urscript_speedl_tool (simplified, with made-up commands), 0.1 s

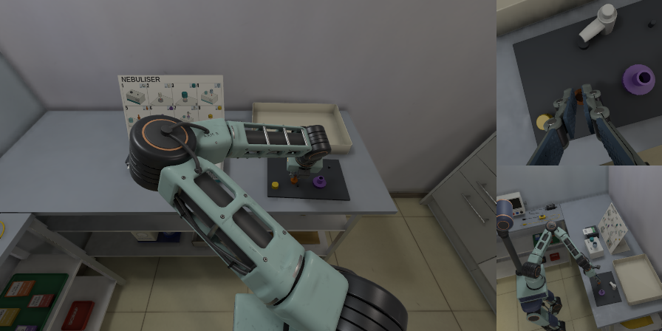R 173 622 508, 5 91 40, 99 -1 -10, 11. Head 1 49. Camera 690, 0 75 66, 100 0 0

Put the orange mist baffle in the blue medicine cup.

speedl(in_tool([0.009, -0.003, -0.023, 0.00, 0.00, 0.00]), a=5)
rq_move(242)
set_head([0.00, 0.00])
